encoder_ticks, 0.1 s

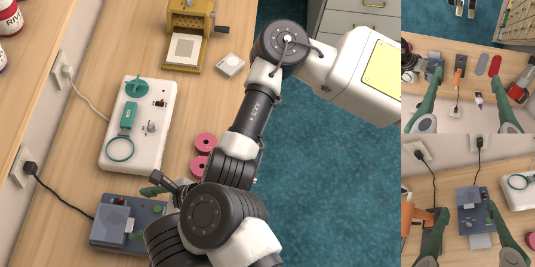R joints 135 14 -106 100 -71 -31 -6, 711 -91 153, 68 0 -73, 0 -100 0, 99. L joints 169 9 -118 80 -84 50 151, 576 136 372, 0 0 -100, 0 100 0, 124. Torso joints 412. Camera 525 336 1222, 7 -53 -85, -99 -15 1
3582,2209,839,3182,1236,1691,1984,99,3969,2152,705,2954,1096,2615,3767,124,412

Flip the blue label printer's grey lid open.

3581,2210,840,3183,1236,1691,1984,99,3969,2151,705,2954,1096,2615,3767,124,412
